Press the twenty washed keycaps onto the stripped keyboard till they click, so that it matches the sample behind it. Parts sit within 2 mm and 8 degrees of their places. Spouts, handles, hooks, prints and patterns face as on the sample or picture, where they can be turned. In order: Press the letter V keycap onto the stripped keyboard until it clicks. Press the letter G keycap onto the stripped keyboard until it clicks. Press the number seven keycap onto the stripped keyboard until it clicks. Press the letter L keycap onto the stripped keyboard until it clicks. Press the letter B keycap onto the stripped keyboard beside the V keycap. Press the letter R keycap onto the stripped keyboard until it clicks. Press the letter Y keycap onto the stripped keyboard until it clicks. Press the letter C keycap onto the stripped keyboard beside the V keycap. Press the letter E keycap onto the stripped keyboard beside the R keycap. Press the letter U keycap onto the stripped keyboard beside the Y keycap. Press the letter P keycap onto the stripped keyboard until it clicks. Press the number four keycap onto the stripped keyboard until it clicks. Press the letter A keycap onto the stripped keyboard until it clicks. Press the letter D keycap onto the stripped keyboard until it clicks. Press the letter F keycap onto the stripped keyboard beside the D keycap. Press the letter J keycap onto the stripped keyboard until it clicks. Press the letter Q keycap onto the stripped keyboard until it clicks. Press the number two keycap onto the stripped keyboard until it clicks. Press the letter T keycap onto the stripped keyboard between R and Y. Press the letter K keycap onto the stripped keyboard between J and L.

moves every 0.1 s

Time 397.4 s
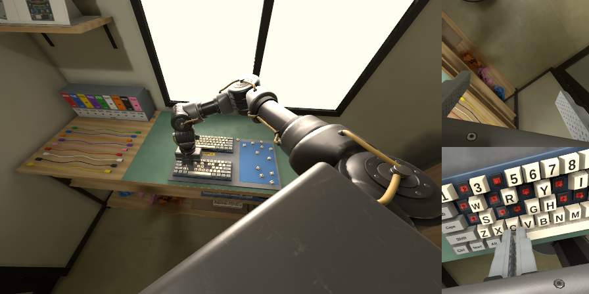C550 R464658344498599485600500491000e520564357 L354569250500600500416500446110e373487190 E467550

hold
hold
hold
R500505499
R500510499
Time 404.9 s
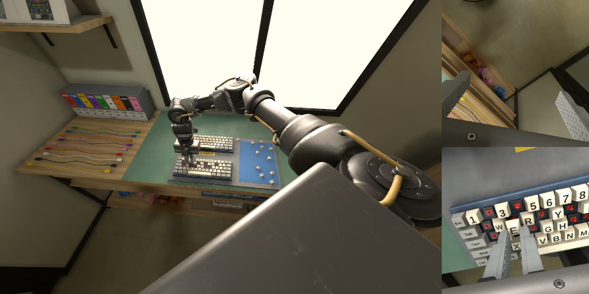C550 R461656354499599485600500490013e517562357 L354568250500600500416500446110e374487190 E467550

R501502500501499500500
R501505500
R501506500501499500500
R500505500
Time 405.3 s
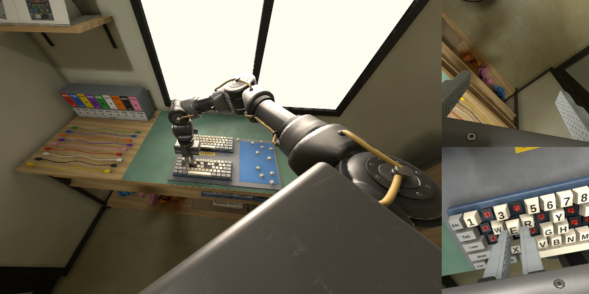C550 R461658354499599486600500491013e517563356 L354568250500600500416500446110e373487190 E467550

hold
R500501500500500501510
R500500500500500501505
hold
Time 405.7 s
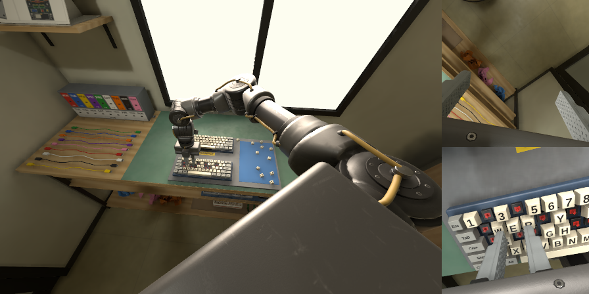C550 R461658354498599486600501491023e517563356 L354568250500600500416500446110e373487190 E467550

hold
hold
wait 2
R500498500
R500496500499501499482
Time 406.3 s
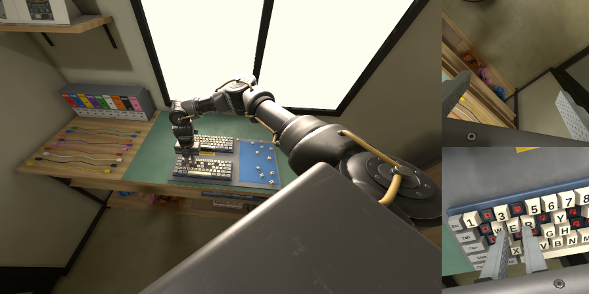C550 R461658354498599486600501491018e517563356 L354568250500600500416500446110e373487190 E467550

hold
R499498500499501500500
hold
R500501500
